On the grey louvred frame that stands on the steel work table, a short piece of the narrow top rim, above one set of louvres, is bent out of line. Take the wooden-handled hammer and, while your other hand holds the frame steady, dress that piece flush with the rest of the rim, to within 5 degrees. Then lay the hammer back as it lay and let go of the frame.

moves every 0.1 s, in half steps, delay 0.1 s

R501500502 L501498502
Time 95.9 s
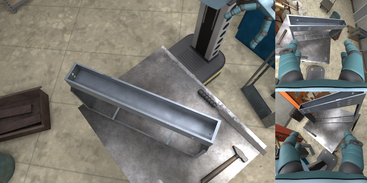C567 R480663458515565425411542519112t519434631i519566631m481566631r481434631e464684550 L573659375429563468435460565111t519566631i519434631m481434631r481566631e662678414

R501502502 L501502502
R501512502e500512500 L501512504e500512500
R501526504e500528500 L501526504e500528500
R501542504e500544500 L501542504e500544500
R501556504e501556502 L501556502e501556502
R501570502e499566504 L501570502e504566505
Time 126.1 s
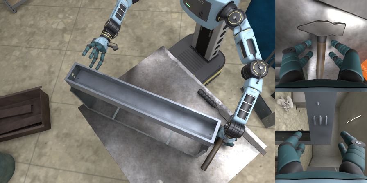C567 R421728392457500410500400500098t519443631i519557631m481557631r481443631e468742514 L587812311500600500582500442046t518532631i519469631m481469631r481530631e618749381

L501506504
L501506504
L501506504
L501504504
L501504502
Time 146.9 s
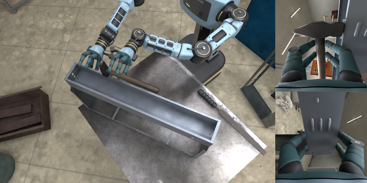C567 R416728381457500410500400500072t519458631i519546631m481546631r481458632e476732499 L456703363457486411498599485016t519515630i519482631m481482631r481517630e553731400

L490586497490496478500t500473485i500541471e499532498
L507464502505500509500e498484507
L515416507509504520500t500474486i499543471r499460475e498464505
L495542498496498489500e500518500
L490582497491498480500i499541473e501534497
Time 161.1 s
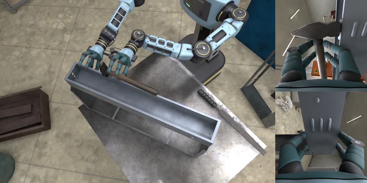C567 R416728382457500410500400500073t519458631i519547631m481547631r481458631e476732499 L455706363456487411502599484016t519511628i519478632m481481632r481515630e553732400

L491582499490498478500i500543472e501530497
Ri501474498m501475498r501518498 L498542501496500489500e501516496
Rt500511500i501473498m501474498r501518499 L514412503510502522500e494466513
Ri501473498m501473498r501518499 L505470502505500507500i500547470e498490505
Ri501475499m501475499r501518499 L491582499490498478500i500543473e501532497
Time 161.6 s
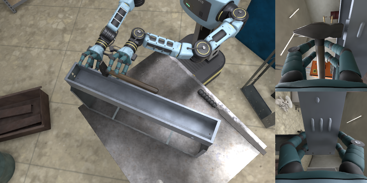C567 R416728381457500410500400500073t519458631i519547631m481547631r481458631e476732499 L456700363457487411497599487016t519513629i519480632m481481631r481515630e552731401

Ri501472498m501473498 L498542501497500491500e501516496
Rt500515499i501469497m501470497r501523497 L511412502510502522500e494462513
Rt500516499i501468496m501468496r501525497 L505470502505502507500i500547469e499490503
Ri501467496m501467496r501526497 L491584499490498478500i500543472e501534497
Ri501467496m501468496r501525497 L498542501496500489500e501518496
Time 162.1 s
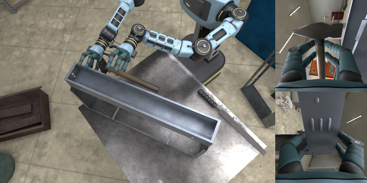C567 R416728382457500410500400500073t519458631i519546631m481546631r481458631e476732499 L456699363457487411497599487016t519513629i519480632m481481631r481515630e552728401

Ri501469497m501469497r501524497 L511412502510502522500e494462513
L503470503505502507500i500547469e497488503
Rt500515499i501470497m501470497r501524497 L491584499490498478500i500543472e502534499
L498542501497500491500e501522497
Ri501468496m501469496r501524497 L513412502510502522500e492464513
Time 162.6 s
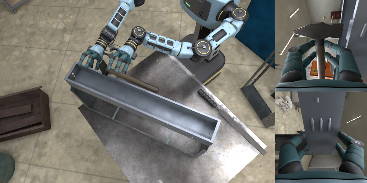C567 R416728382457500410500400500072t519458631i519547631m481546631r481458631e476733499 L456703363456487411500599486016t519513629i519480632m481481631r481515630e552730401

L503470503506500506500i500547470e498490507
Ri501470497m501471497r501523497e500502500 L492582501490498478500i500543472e501532497
L496542501496500489500e501520497
L514398503511502524500e495454515
Rt500514499i501470497m501470497 L515384507512502521500i500547470
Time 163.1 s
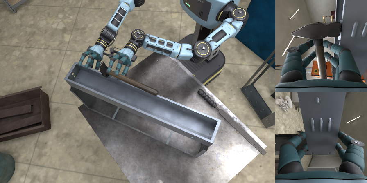C567 R416728382457500410500400500072t519458631i519547631m481546631r481458631e476733499 L455706363456487411503599485016t519511628i519478632m481481631r481515630e553732401

Ri501471497m501471497r501522497 L507450508499500498500i500543473r500462475
L498528505491500482500
L494542500491498482500
L498520501495500491500
L501504502
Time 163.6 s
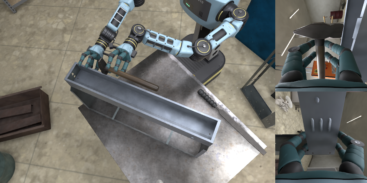C567 R416728381457500410500400500073t519458631i519547631m481547631r481458631e476733499 L456699363456488411503599485016t519513629i519480632m481481631r481515630e552728401

hold
hold
L513442506508502523500
R504506505 L518418508510504535500
Ri501472497m501472497 L501532502496502508500e502522495
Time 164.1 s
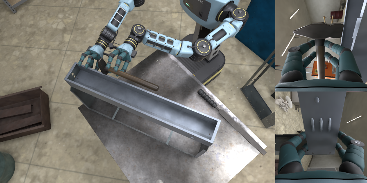C567 R416728381457500410500400500073t519458631i519547631m481547631r481458631e476733499 L456697363456487411500599486016t519513629i519480632m481481631r481515630e552728401

L481660494481498471500e507568489
L490584495493498486500e504532492
R503506501 L511428502509502520500e495470510
R503504503t500513499i501472498m501472498r501520498 L506472504506500506500i500546470r500462474e499490504
Rt500512499i501473498m501473498r501520498e501504497 L491584499489498476500t500474485i500542473m500542472e501534497
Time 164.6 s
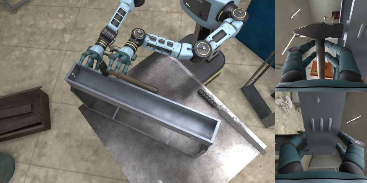C567 R416728381457500410500400500073t519458631i519547631m481547631r481458631e476733499 L456700363457485411496599485016t519513629i519480632m481481631r481515630e553731401

Ri501474498m501474498r501519498 L496542499496500489500e501518497
Ri501474498m501475498r501519498e500498500 L514414503510504522500e495462508
Rt500511500i501474498m501474498r501518499 L505470502507502508500t499478488i500547469m500544471e497488503
Ri501474498m501475498r501518498 L491582499490498478500t500476487i500543472m500543472r500463475e502534499
Ri501475499m501475499r501517499 L496542501496498489500e500518500
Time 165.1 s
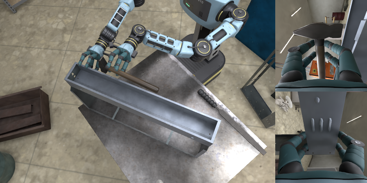C567 R416728382457500410500400500073t519458631i519547631m481547631r481458631e476733499 L456699364456486411496599486016t519512629i519480632m481481631r481515630e553729401

Rt500512499i501471497m501472497r501519498 L512414504510502522500e492464513
Rt500513499i501470497m501470497r501521498 L505470502506500506500i500547470m500543471r500462475e498490505
Rt500514499i501468497m501469497r501522498 L491582499490498478500t499475486i500543473r500462475e501530497
Ri501472498m501472498r501521498 L497540499496500489500e503520497
Rt500513500i501472498m501473498r501521498 L514412503510504522500e495462508
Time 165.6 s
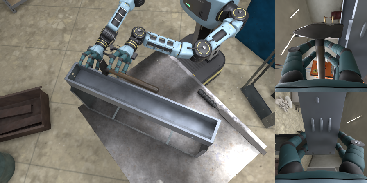C567 R416728382457500410500400500073t519458631i519547631m481547631r481458631e476733499 L455706363456486411503598483016t519511628i519479632m481481631r481515630e553731401

Ri501473498m501473498r501520498 L505470502505502507500t500478487i500547469e496486501
L491582499490498478500i500543472e501534497
Rt500513499i501470497m501470497r501521498 L496542501494498489500e500520500
Rt500515499i501467496m501467496r501524497 L513414502510502522500e494468513
Rt500516498i501466495m501466495r501525496 L503470501505500507500i500547469r500462474e498484505
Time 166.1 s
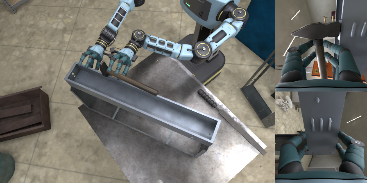C567 R416728382457500410500400500073t519458632i519547631m481547631r481458631e476733499 L455707363456486411502598483016t519511628i519478632m481481631r481515630e553733400

Ri501467496m501468496r501525496 L491582499490498478500i500543473e501530497
Rt500515499i501469497m501469497r501524497 L496542501497500491500e501518497
Ri501470497m501470497r501524497 L514412503510504522500e493468511
Rt500514499i501471497m501471497r501522497 L505470502506502506500i500547469e497490503
Rt500513499i501472497m501472497r501521497 L491582499490498478500i500543472r500462475e504530499
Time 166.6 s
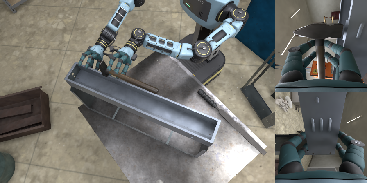C567 R416728381457500410500400500072t519458631i519547631m481547631r481458631e476733499 L456701363456486411497599486016t519513629i519480632m481481631r481515630e553731401

Ri501472498m501473498r501520498 L498542501496498489500e501514497
Ri501472498m501473498r501520498 L514412503510502522500e493460511
Rt500513499i501472497m501471497r501520498 L505470502505500507500i500547469r500462474e498490505
Ri501472498m501473498r501520498 L491582499490498478500i500543472e500534500
L496542499497500491500e501518497
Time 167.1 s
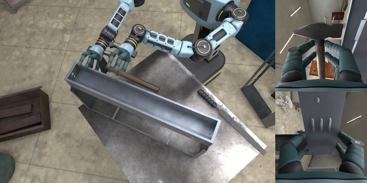C567 R416728382457500410500400500073t519458631i519547631m481547631r481458631e476733499 L456699364456486411497599486016t519513629i519480632m481481631r481515630e552729401

L511412502510504522500e493464511
Rt500512499i501472497m501472497r501520498 L503470503505502507500i500547469e497486503
Ri501473498m501473498r501520498 L491584499490498478500i500543472e501532497
L498542501496498489500e501516497
L514412503510502522500e494466513
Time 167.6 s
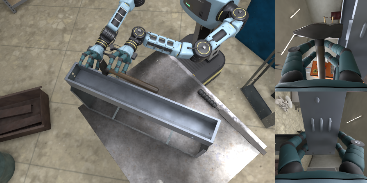C567 R416728382457500410500400500073t519458631i519547631m481547631r481458631e476733499 L455707363456486411503599483016t519511628i519479632m481481631r481515630e553731401

L505470502506502506500i500547469e497490503
L491582499490498478500i500543473e502534499
Ri501474498m501474498r501519498 L496540501497500491500e501518497
Ri501474498m501474498r501519498 L511412502510502522500e494460513
Rt500511500i501474498m501474498r501519498 L503470503505502507500i500547469e497488503
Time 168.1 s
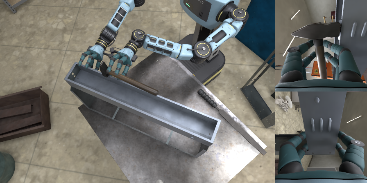C567 R416728382457500410500400500073t519458631i519547631m481547631r481458631e476733499 L455707363456486411503599484016t519511628i519479632m481481631r481515630e553733400

Ri501474498m501475498r501518498 L491584499490498478500i500543472r500462475e501532497
Ri501474498m501475498r501518498 L498542501496498489500e501518497
Rt500512499i501471497m501471497r501520498 L514414503510502522500e493462511
Rt500513499i501470497m501470497r501521498 L505470502505502507500i500547469m500543471r500462474e499490503
Rt500514499i501469497m501469497r501522498e500502500 L491582499490498478500i500543473m500542472e501534497
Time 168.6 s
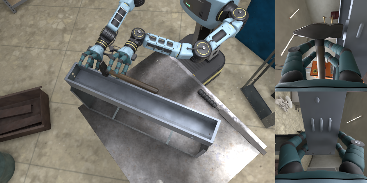C567 R416728381457500410500400500073t519458631i519547631m481547631r481458631e476733499 L456701363456487411497599487016t519513629i519480632m481481631r481515630e552731401

Ri501472498m501472498r501521498 L497540499497500491500e501518497
Rt500513499i501472498m501473498r501521498 L514398503511502524500e493456515
Ri501472498m501473498r501520498 L513386508512502521500i500547469m500543471
L505452509499500498500i500543472r500462475
Rt500512500i501473498m501473498r501519498 L496528506491498480500
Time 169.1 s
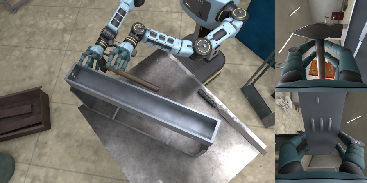C567 R416728381457500410500400500073t519458631i519547631m481547631r481458631e476733499 L456694363457487411494599488016t519512629i519480632m481481631r481515630e552727402

L494542500
hold
Rt500513499i501470497m501470497r501520498
Rt500514499i501468496m501468496r501522497
Ri501467496m501468496r501523497
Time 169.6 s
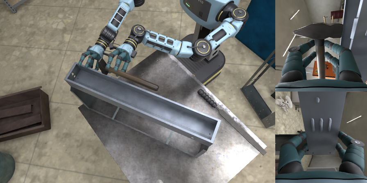C567 R416728381457500410500400500073t519458631i519547631m481547631r481458631e476733499 L455700364456487411504599484016t519513629i519480632m481481631r481515630e552729401

L503488503501502504500
Ri501470497m501470497r501523497 L513442508506504523500
L519418510508504535500
Ri501471497m501471497r501522497 L501536502494500506500e504520494
Ri501470497m501470497r501522498e499502498 L480662492479496471500e507566489
Ri501468497m501469497r501522498 L490584495490498484500e505534492
